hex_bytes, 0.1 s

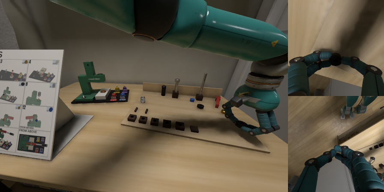R 353 -69 -76, 0 100 0, -80 -1 60, 0, tips 0 -7 145, 12 3 146, -12 3 146. L 323 233 246, 10 99 3, -26 0 97, 20, tips 0 19 129, 12 -18 130, -12 -18 130. Base. Head 37 26. Camera 267, 0 44 90, 100 0 0

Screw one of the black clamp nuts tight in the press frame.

800800800800800800FFF8008008008008008008008008008018017E9800800800F5B800800800800800800800800800800800800800800
